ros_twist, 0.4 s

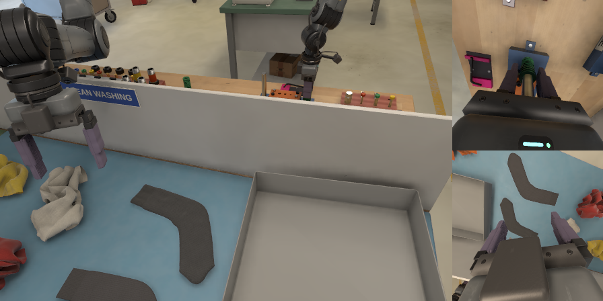R 598 -221 386, 24 0 -97, 0 -100 0, 94. L 51 429 90, 0 0 -100, 88 -48 0, 39. Base. Camera 1017 15 727, -75 6 -66, 16 98 -9

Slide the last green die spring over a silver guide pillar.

right_twist: {linear: {x: 0.000, y: 0.000, z: 0.000}, angular: {x: 0.00, y: 0.00, z: 0.00}}
right_gripper: {position: 0.094}
left_twist: {linear: {x: -0.003, y: -0.004, z: 0.078}, angular: {x: 0.00, y: 0.00, z: 0.00}}
left_gripper: {position: 0.039}
cmd_vel: {linear: {x: 0.000, y: 0.000}, angular: {z: 0.000}}
